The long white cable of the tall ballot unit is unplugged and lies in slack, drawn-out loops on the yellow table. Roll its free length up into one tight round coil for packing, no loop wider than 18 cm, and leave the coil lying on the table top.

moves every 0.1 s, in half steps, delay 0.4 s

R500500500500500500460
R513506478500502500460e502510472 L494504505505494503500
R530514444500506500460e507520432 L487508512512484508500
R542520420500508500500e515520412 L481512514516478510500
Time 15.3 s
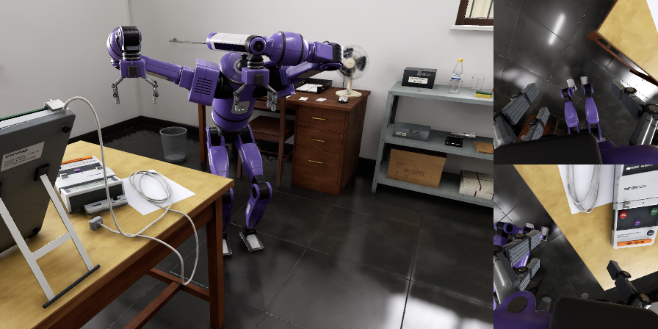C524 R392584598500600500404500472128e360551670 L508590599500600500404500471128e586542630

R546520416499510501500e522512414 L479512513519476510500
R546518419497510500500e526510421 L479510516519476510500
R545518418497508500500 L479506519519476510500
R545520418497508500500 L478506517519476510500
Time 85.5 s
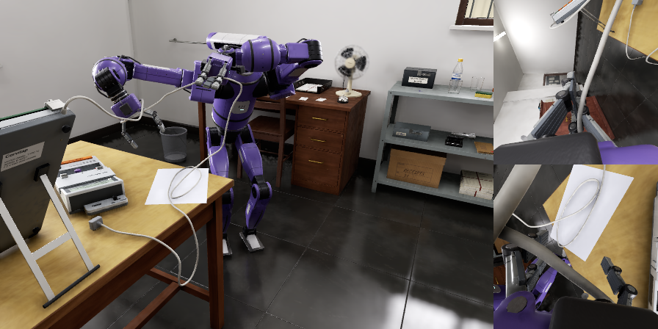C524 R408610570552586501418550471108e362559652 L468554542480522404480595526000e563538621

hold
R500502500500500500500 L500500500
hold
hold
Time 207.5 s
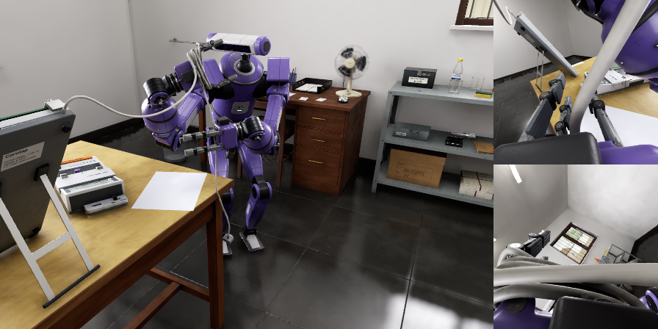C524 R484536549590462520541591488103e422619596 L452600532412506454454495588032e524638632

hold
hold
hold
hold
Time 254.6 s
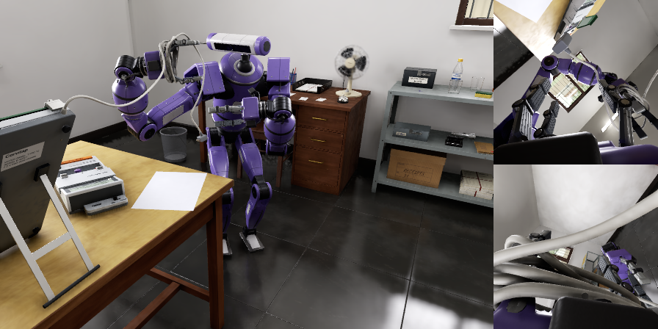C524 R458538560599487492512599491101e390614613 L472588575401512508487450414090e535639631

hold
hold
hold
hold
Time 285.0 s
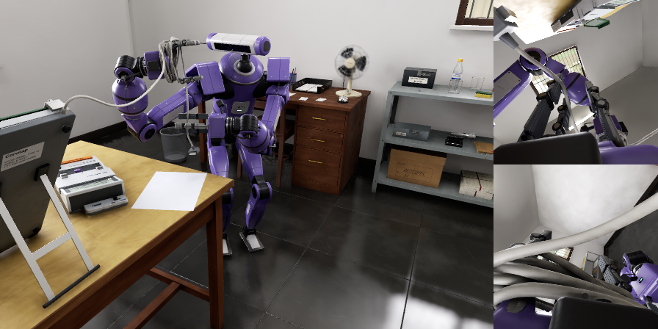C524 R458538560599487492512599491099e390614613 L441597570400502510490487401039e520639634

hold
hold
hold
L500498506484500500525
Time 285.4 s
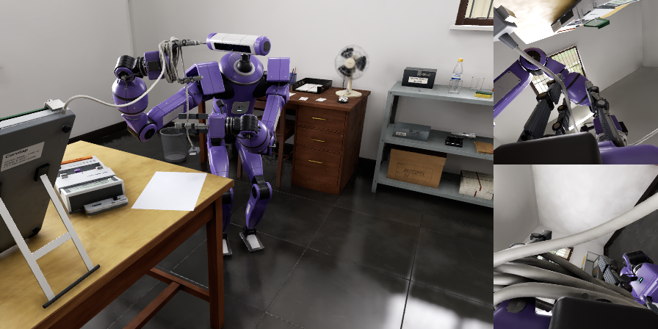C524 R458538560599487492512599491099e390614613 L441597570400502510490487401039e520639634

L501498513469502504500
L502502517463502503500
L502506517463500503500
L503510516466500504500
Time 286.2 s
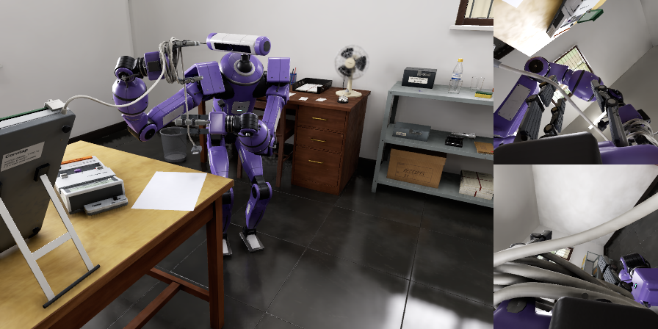C524 R458539560599487492512599490099e390615614 L441597574400503509491459409063e520641636

hold
hold
hold
hold
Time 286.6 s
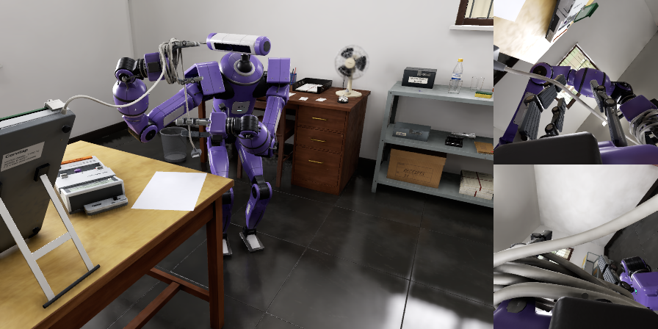C524 R458539560599486492513599489098e390616614 L441599575401502510490446417059e521643638

hold
L500508500
hold
L501506499504500499500
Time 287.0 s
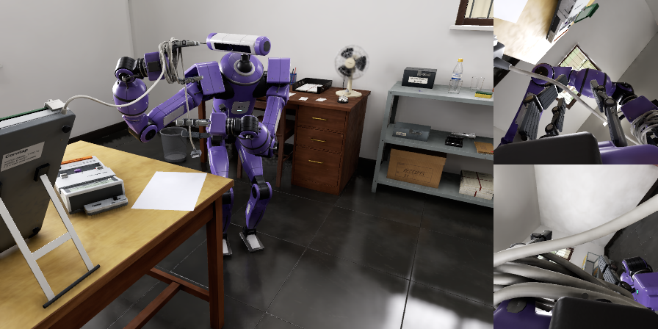C524 R458538560599486492513599489098e390615614 L441600575401503510490446417059e521644638

L502496496519502497500
L503488492530504495536
L502486493534502496500
L500486497536498498500
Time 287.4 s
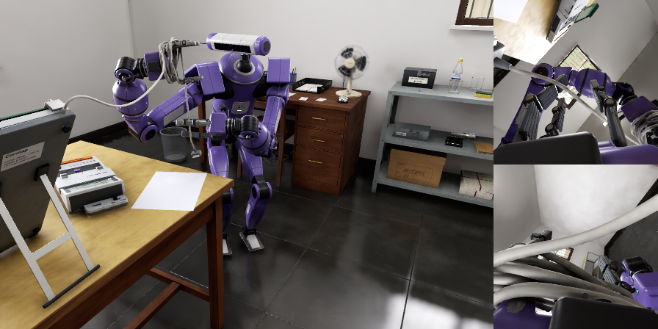C524 R458538560599486492513599489098e390615613 L441600575401503510490446417059e521644638

L500486500534496496500
L503488500531496496500
L504490502530496498500
L505492503526496499500
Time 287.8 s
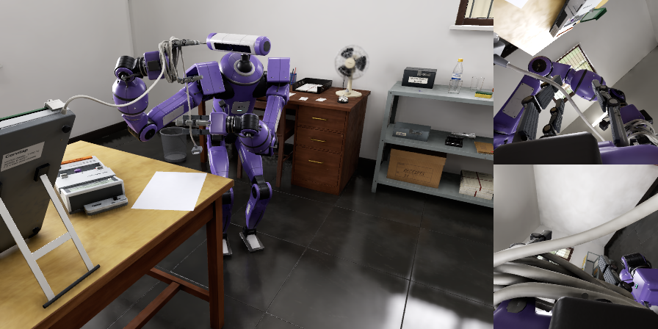C524 R458538560599486492513599490099e390615613 L442597574401503512488465407074e521641635

L505494503517498498500
L504498502510498499500
hold
hold
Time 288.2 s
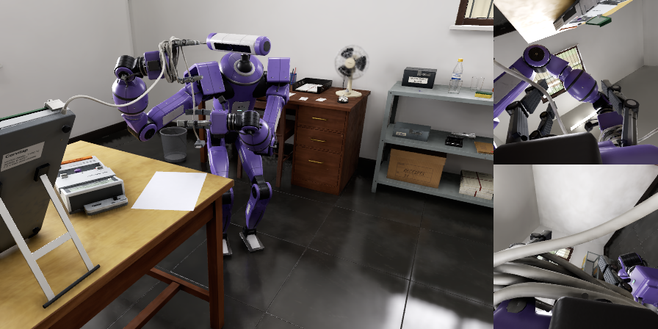C524 R458538560599487492512599491099e390614613 L443595574401503510490488401100e521641636

L500498500
hold
hold
hold
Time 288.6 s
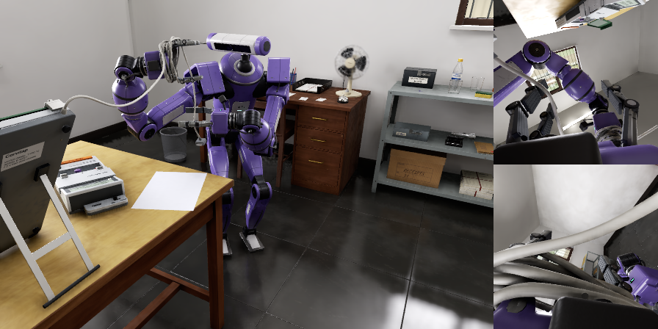C524 R458538560599487492512599491099e390614613 L443594575400503508491495400100e521642636

hold
hold
hold
hold
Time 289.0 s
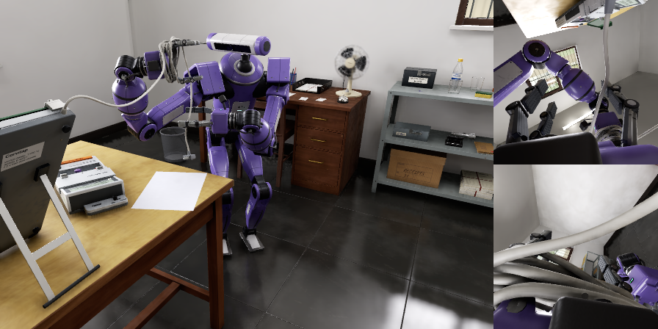C524 R458538560599487492512599491099e390614613 L443594575400503509491495401100e521642636

hold
hold
hold
hold
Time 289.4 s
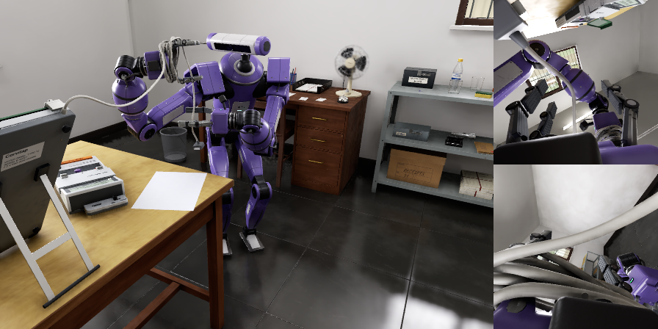C524 R458538560599487492512599491099e390614613 L443594575400503509491495401100e521642636

hold
hold
hold
hold
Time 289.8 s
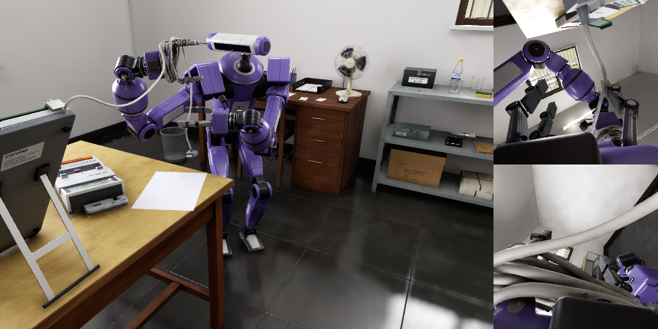C524 R458538560599487492512599491099e390614613 L443594575400503509491495401100e521642636

hold
hold
hold
hold
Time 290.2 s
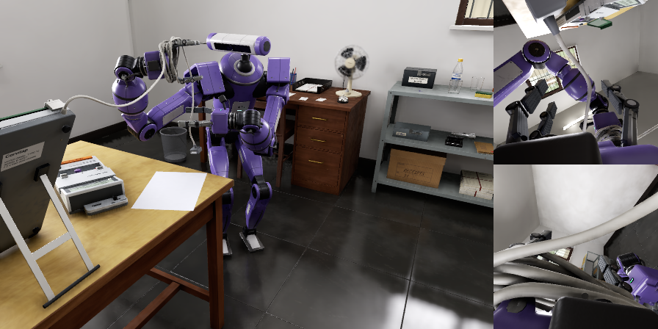C524 R458538560599487492512599491099e390614613 L443594575400503509491495401100e521642636

hold
hold
hold
hold
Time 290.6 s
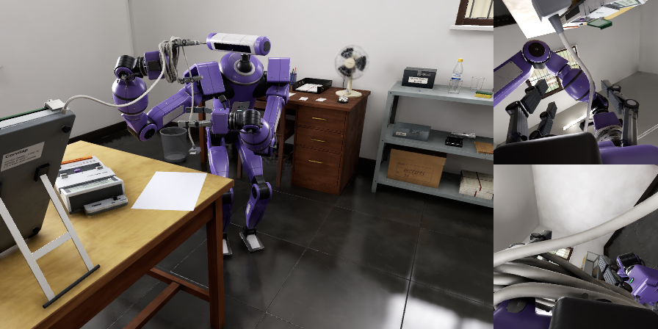C524 R458538560599487492512599491099e390614613 L443594575400503509491495401100e521642636

hold
hold
hold
hold
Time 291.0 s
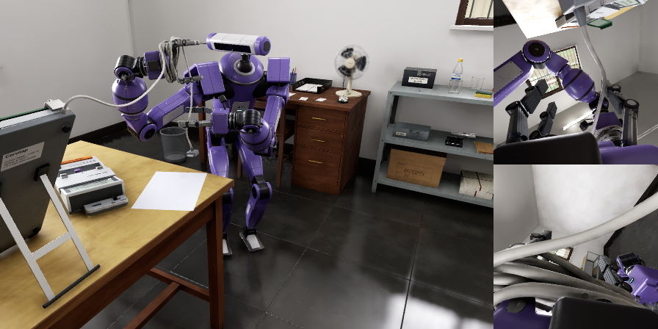C524 R458538560599487492512599491099e390614613 L443594575400503509491495401100e521642636

hold
hold
hold
hold
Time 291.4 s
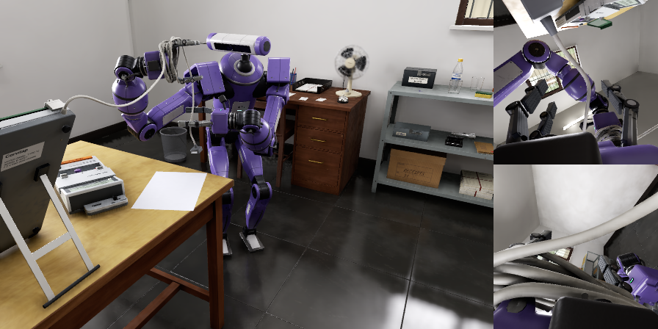C524 R458538560599487492512599491099e390614613 L443594575400503509491495401100e521642636

hold
hold
hold
hold
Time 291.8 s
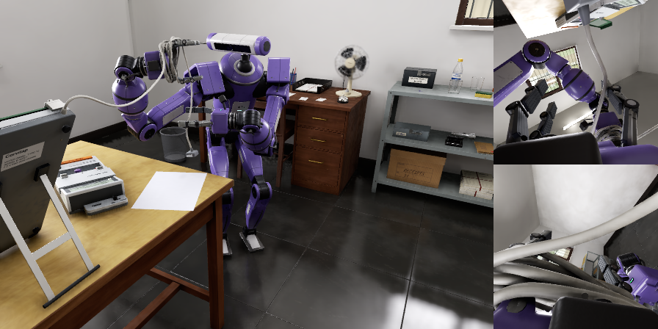C524 R458538560599487492512599491099e390614613 L443594575400503509491495401100e521642636

hold
hold
hold
hold
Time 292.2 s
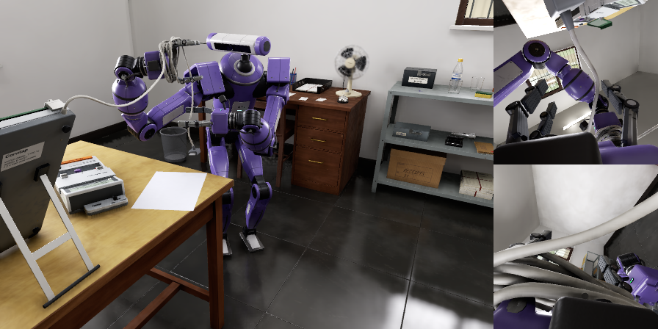C524 R458538560599487492512599491099e390614613 L443594575400503509491495401100e521642636

hold
hold
hold
hold
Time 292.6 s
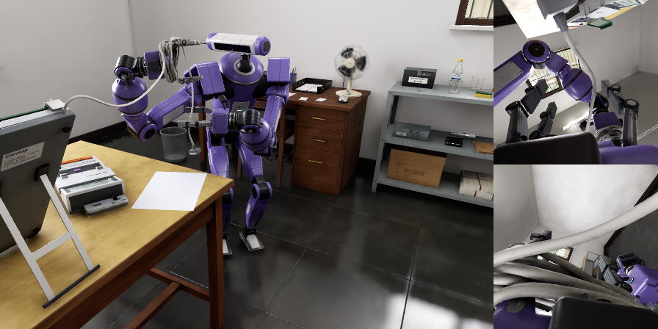C524 R458538560599487492512599491099e390614613 L443594575400503509491495401100e521642636

hold
hold
hold
hold
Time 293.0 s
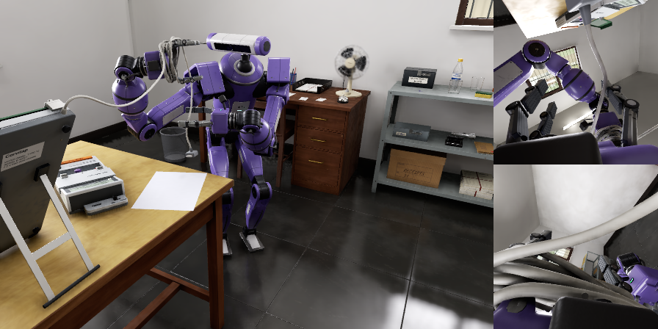C524 R458538560599487492512599491099e390614613 L443594575400503509491495401100e521642636

hold
hold
hold
hold
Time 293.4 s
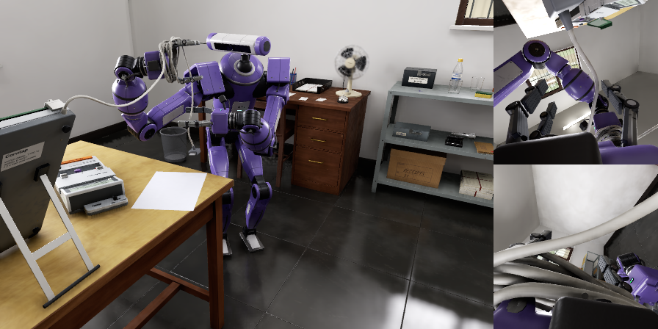C524 R458538560599487492512599491099e390614613 L443594575400503509491495401100e521642636

hold
hold
hold
hold
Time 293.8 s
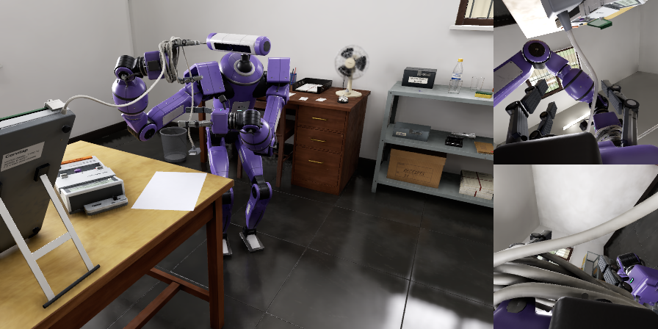C524 R458538560599487492512599491099e390614613 L443594575400503509491495401100e521642636

hold
L505514485499500496500
L512530468498500494470
L515536460496500493500
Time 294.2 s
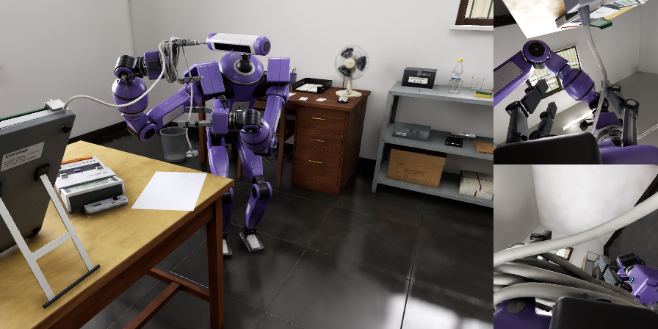C524 R458538560599487492512599491099e390614613 L443594575400503509491495401100e521642636

L514536461496500490500
L512534462496500490500
L512532465496500493500
L510520478
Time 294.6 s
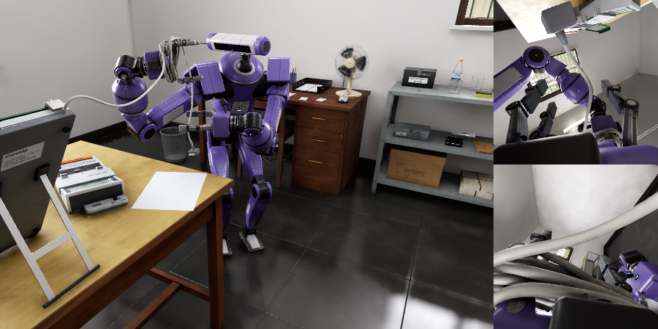C524 R458538560599487492512599491099e390614613 L445598570401506509491494401100e522640635

L503506492500498497500
hold
hold
hold
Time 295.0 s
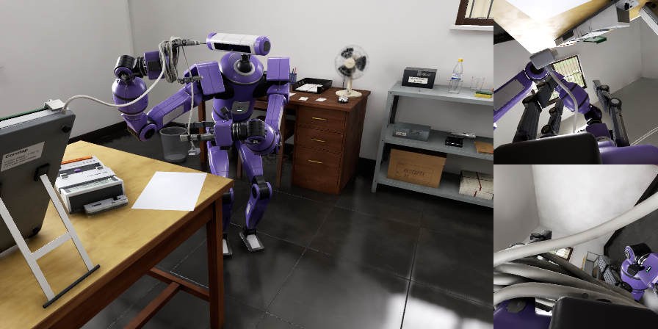C524 R458538560599487492512599491099e390614613 L448606562401512509490491401070e526636630

hold
hold
hold
hold
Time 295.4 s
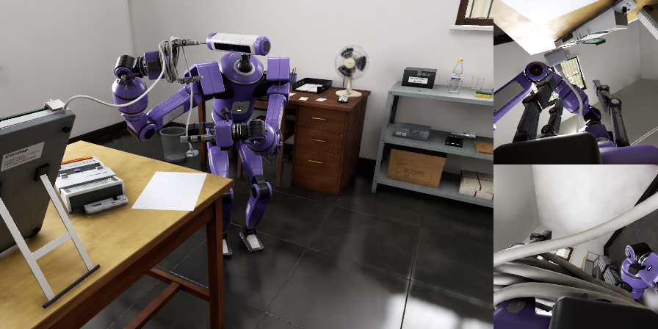C524 R458538560599487492512599491099e390614613 L448606562401513508490492401070e526636630

hold
hold
hold
hold
